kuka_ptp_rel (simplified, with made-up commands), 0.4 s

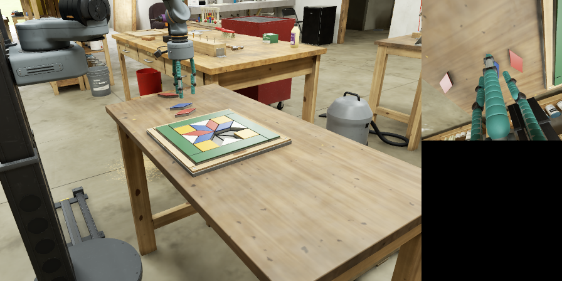R joints 45 -70 53 100 -8 32 0, 523 55 67, 0 0 -100, 31 -95 0, 60. Torso joints 880. Base. Camera -8 -1116 451, 44 79 -43, 87 -50 -4

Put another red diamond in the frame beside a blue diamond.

PTP_REL {A1 -11.24, A2 1.08, A3 2.67, A4 -6.98, A5 -1.31, A6 4.93, A7 10.49}
